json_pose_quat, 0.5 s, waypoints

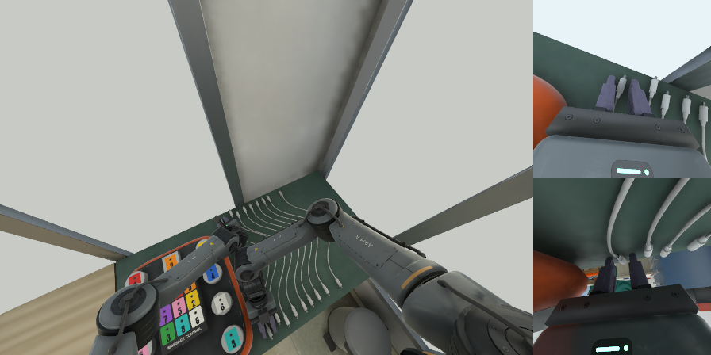R 151 -4 848, -71 8 -69, -11 -99 0, 27. L 602 10 848, 75 17 -64, 21 -98 0, 26. Base. Camera 224 -33 1670, 51 -27 -82, -46 -89 0
{"right": {"position": [0.151, -0.004, 0.848], "rotation": [0.023, -0.919, 0.053, 0.390], "gripper": 0.027}, "left": {"position": [0.602, 0.010, 0.848], "rotation": [0.046, -0.900, -0.098, -0.422], "gripper": 0.026}, "base": [0.000, 0.000, 0.000]}

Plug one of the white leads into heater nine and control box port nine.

{"right": {"position": [0.151, -0.004, 0.847], "gripper": 0.000}, "left": {"position": [0.602, 0.010, 0.846], "rotation": [0.046, -0.901, -0.097, -0.421], "gripper": 0.000}}
